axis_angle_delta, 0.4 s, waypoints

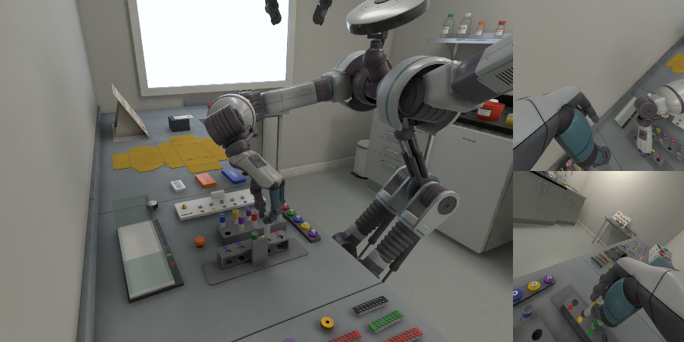R 567 351 125, -4 5 -100, -58 81 7, 4, tips 22 44 152, 34 69 155, 8 69 154. L 535 427 583, 0 0 -100, -100 0 0, 36, tips 21 -19 153, 22 -97 154, 8 -54 93. Base. Camera 703 1021 544, -15 -90 -40, -99 16 1

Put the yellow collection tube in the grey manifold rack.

right position: -0.2 0.0 -0.9; rotation: 0.92 0.38 -0.06 0.3; gripper: 0.0; thumb: 0.1 1.0 -0.3; index: -0.1 -0.5 -0.2; middle: 0.0 -0.4 -0.2
left position: -0.1 0.0 0.0; gripper: 3.7; thumb: 0.0 0.0 0.0; index: 0.0 0.0 0.0; middle: 0.0 0.0 -0.1
base: 0.0 0.0 0.0
